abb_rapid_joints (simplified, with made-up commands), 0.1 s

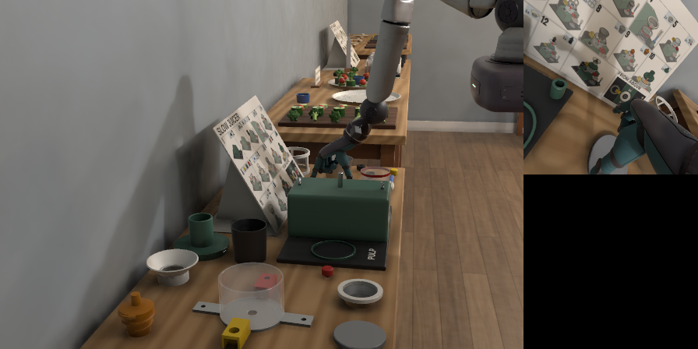R joints 43 78 8 93 -34 -25 -2, 498 -235 37, 0 1 -100, 99 -11 0, 72, tips 15 -12 123, 16 106 124, 6 44 74, -10 40 66, -21 39 60. Torso joints 841. Base. Camera 275 1449 603, 23 -92 -30, -97 -24 -3
MoveAbsJ [43.4,78.2,8.1,92.6,-34.5,-24.9,-1.8], v10, fine, tool0;
g_MoveTo 72.0;
Set_thumb [15.1,-12.3,123.0];
Set_index [15.6,105.5,123.8];
Set_middle [6.0,43.9,74.4];
Set_ring [-10.0,40.2,66.4];
Set_little [-21.5,39.2,59.8];
Set_torso [840.6];
Set_base [0.0,0.0,0.0];

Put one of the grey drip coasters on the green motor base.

MoveAbsJ [56.1,79.2,17.0,90.8,-62.1,-17.9,2.4], v600, fine, tool0;
g_MoveTo 71.6;
Set_thumb [14.9,-12.0,123.1];
Set_index [15.7,105.7,124.2];
Set_middle [6.1,43.9,74.3];
Set_ring [-10.7,40.4,66.3];
Set_little [-21.5,39.2,60.0];
